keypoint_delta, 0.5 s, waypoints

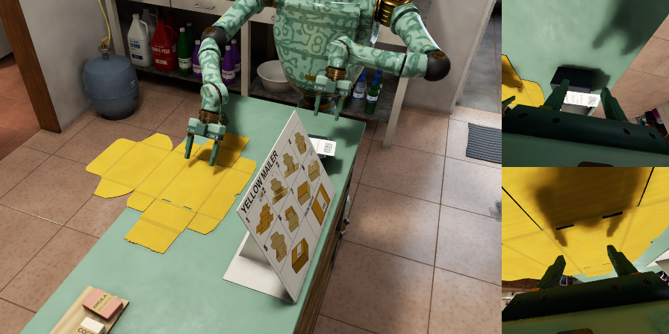R -154 907 1103, -23 82 -52, 91 0 -41, 78. L 260 827 1242, -16 91 -37, 93 1 -37, 60. Base. Camera 950, 1 65 76, 100 -1 0

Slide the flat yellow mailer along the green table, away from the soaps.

R494517499500500499501501501 L500500500 B500500500
